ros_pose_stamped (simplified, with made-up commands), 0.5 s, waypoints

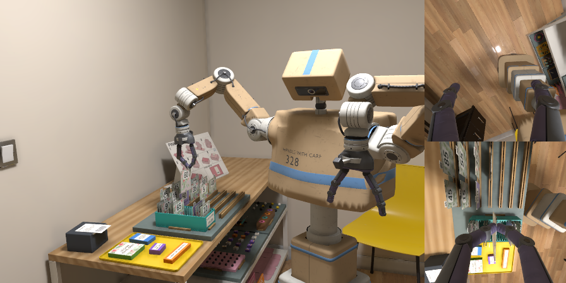R 214 -546 255, -10 3 -99, -47 88 7, 0, tips 0 -4 145, 0 7 146. L 287 291 295, 0 0 -100, 0 -100 0, 126, tips 0 75 146, 0 -74 147. Base. Camera 1202 824 659, -63 -76 -18, -77 64 -5
right_pose: {position: {x: 0.2139, y: -0.5460, z: 0.2550}, orientation: {x: 0.243, y: -0.969, z: -0.027, w: 0.043}}
right_gripper: {position: 0.0000}
right_thumb: {thumb_x: 0.0000, thumb_y: -0.0039, thumb_z: 0.1450}
right_index: {index_x: 0.0000, index_y: 0.0069, index_z: 0.1461}
left_pose: {position: {x: 0.2871, y: 0.2909, z: 0.2951}, orientation: {x: 1.000, y: 0.000, z: -0.001, w: 0.000}}
left_gripper: {position: 0.1261}
left_thumb: {thumb_x: 0.0000, thumb_y: 0.0746, thumb_z: 0.1460}
left_index: {index_x: 0.0000, index_y: -0.0740, index_z: 0.1466}
base: {forward: 0.0000, left: 0.0000, turn_left: 0.000}

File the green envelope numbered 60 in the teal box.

right_pose: {position: {x: 0.2444, y: -0.5306, z: 0.2262}, orientation: {x: 0.245, y: -0.968, z: -0.044, w: 0.010}}
right_thumb: {thumb_x: 0.0000, thumb_y: 0.0188, thumb_z: 0.1308}
right_index: {index_x: 0.0000, index_y: -0.0291, index_z: 0.1211}
left_pose: {position: {x: 0.2869, y: 0.2910, z: 0.2951}, orientation: {x: 1.000, y: 0.000, z: -0.002, w: 0.001}}
